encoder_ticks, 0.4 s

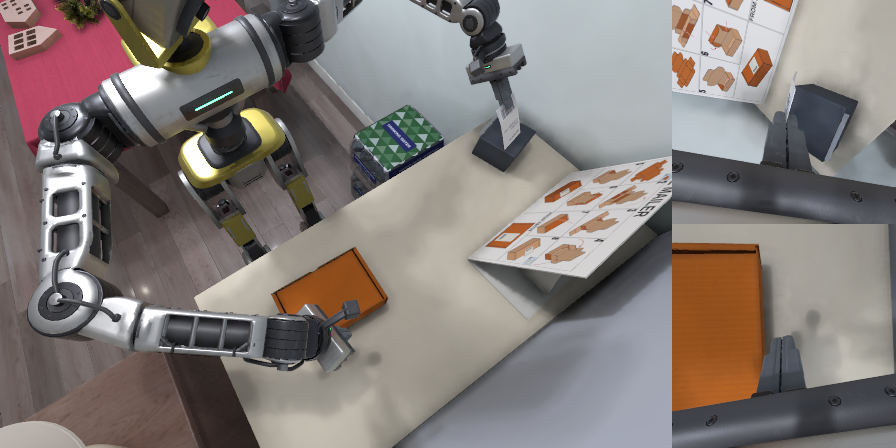R joints 88 22 -100 74 99 -57 -49, 550 -32 127, 13 37 -92, 98 9 18, 0. L joints 97 117 -99 107 84 -47 -88, 347 595 208, 65 14 -75, -73 -15 -66, 0. Torso joints 418. Base. Camera 611 -49 800, -37 20 -91, 57 82 -5
3045,2303,906,2892,3179,1401,1493,0,3148,3382,924,3263,3008,1519,1051,0,418,0,0,2048

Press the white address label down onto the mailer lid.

2925,2552,1038,3058,3320,1462,1046,5,3129,3296,925,3443,2817,1470,1355,0,415,0,0,2048
